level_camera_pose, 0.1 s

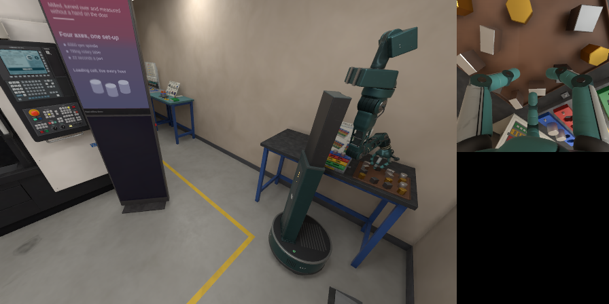R 1188 689 1059, 0 100 1, -93 0 36, 52, tips 0 -34 152, 30 17 153, -30 17 152. Base. Camera 775, 2 50 87, 100 -4 0
R797672515500600501407500536052t500500500i500500500m500500500 B500500500

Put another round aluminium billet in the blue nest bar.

R804673504500600500412501547052t500501500
